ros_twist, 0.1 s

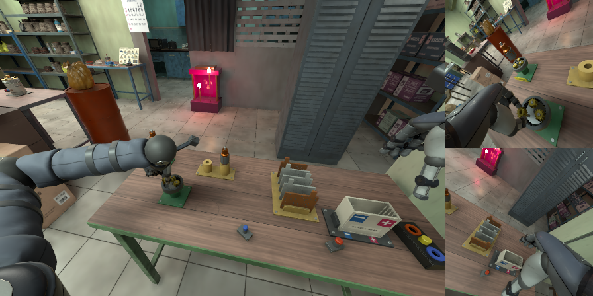R 450 -206 338, 0 0 -100, 100 0 0, 96, tips 15 -12 123, 21 106 124, 4 106 125, -13 107 122, -28 104 102. L 441 360 112, 0 0 -100, -50 -87 0, 9, tips 15 -31 124, 15 -64 125, 7 -45 62, -10 -43 56, -22 -41 51. Camera 132 30 540, 76 28 -59, 34 -94 0

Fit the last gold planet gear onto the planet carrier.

right_twist: {linear: {x: 0.000, y: 0.000, z: 0.000}, angular: {x: 0.00, y: 0.00, z: 0.00}}
right_gripper: {position: 0.096}
right_thumb: {thumb_x: 0.000, thumb_y: 0.000, thumb_z: 0.000}
right_index: {index_x: 0.000, index_y: 0.000, index_z: 0.000}
right_middle: {middle_x: 0.000, middle_y: 0.000, middle_z: 0.000}
right_ring: {ring_x: 0.000, ring_y: 0.000, ring_z: 0.000}
right_little: {little_x: 0.000, little_y: 0.000, little_z: 0.000}
left_twist: {linear: {x: 0.000, y: 0.000, z: 0.000}, angular: {x: 0.00, y: 0.00, z: 0.00}}
left_gripper: {position: 0.000}
left_thumb: {thumb_x: 0.000, thumb_y: 0.000, thumb_z: 0.000}
left_index: {index_x: 0.000, index_y: 0.000, index_z: 0.000}
left_middle: {middle_x: 0.000, middle_y: 0.000, middle_z: 0.000}
left_ring: {ring_x: 0.000, ring_y: 0.000, ring_z: 0.000}
left_little: {little_x: 0.000, little_y: 0.000, little_z: 0.000}
